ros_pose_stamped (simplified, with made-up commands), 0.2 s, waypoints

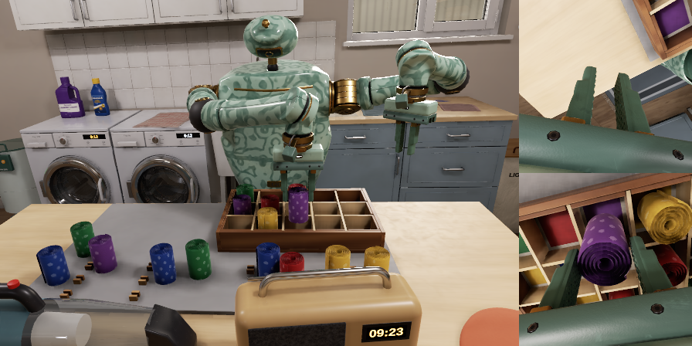R 542 73 136, 0 0 -100, 1 -100 0, 49. L 433 342 213, 0 -1 -100, -69 -72 0, 20. Base. Camera 1314 63 504, -92 -9 -37, -8 100 -4
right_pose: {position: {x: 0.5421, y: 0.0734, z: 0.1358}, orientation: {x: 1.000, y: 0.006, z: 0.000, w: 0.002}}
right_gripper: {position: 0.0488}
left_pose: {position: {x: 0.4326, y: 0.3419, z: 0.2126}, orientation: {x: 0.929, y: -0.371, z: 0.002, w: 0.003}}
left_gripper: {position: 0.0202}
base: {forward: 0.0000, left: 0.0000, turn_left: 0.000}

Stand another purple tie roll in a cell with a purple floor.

right_pose: {position: {x: 0.5428, y: 0.0737, z: 0.1256}, orientation: {x: 1.000, y: 0.006, z: 0.000, w: 0.002}}
right_gripper: {position: 0.0429}
left_pose: {position: {x: 0.4325, y: 0.3421, z: 0.2126}, orientation: {x: 0.929, y: -0.371, z: 0.002, w: 0.003}}
base: {forward: 0.0001, left: 0.0001, turn_left: 0.000}
